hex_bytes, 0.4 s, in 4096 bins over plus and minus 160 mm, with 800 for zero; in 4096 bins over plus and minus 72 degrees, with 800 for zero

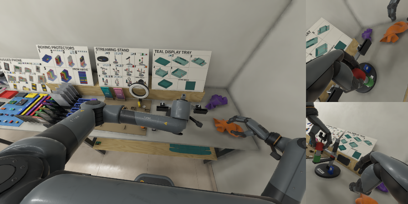R 441 526 260, -46 81 37, -19 -49 85, 36, tips 17 20 124, 26 73 125, 6 73 125, -15 73 121. L 184 515 321, 1 100 4, -57 4 -82, 25, tips 17 -25 123, 25 -66 124, 6 -67 124, -14 -43 56. Head 6 50. Camera 708, 0 77 64, 100 0 0

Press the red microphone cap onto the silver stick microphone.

8008008008008008009FB8008008008008008008008008008008008007FD801807800800800E5A7F183181A8007E48108007EF810800800800800800
